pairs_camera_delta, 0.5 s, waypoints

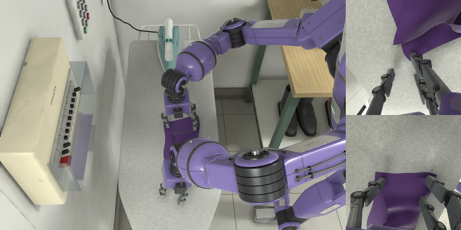R 29 30 1432, 10 59 80, 99 -12 -4, 92. L -6 268 1249, -16 62 77, 98 -2 22, 45. Camera 2072, -1 -59 -81

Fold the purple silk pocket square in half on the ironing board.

R: position x=-2 y=-13 z=+12 rotation rx=+0.1 ry=+0.4 rz=-0.1 grip=-1 | L: position x=-1 y=+3 z=+2 rotation rx=-0.5 ry=-0.2 rz=+0.0 grip=-1
